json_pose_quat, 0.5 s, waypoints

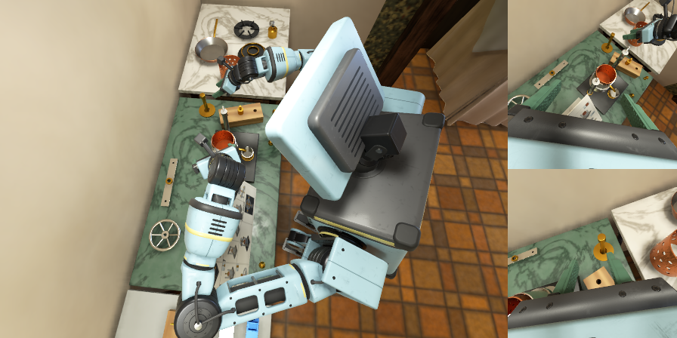R 699 -242 980, 67 17 -72, 24 -97 -1, 52. L 492 100 1144, 54 -40 -75, -60 -80 -1, 110. Base. Camera 237 326 1801, 17 -34 -93, -90 -44 0
{"right": {"position": [0.699, -0.242, 0.980], "rotation": [0.050, -0.920, -0.112, -0.372], "gripper": 0.052}, "left": {"position": [0.492, 0.100, 1.144], "rotation": [0.110, 0.886, -0.296, 0.339], "gripper": 0.110}, "base": [0.000, 0.000, 0.000]}

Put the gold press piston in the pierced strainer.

{"right": {"position": [0.760, -0.254, 0.932], "rotation": [0.039, -0.920, -0.088, -0.381], "gripper": 0.055}}
